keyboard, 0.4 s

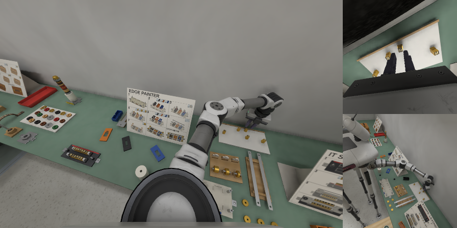R 509 612 432, 0 100 0, 87 0 -49, 21. Base. Head 0 49. Camera 686, 0 75 66, 100 0 0

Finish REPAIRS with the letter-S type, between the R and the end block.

> f19
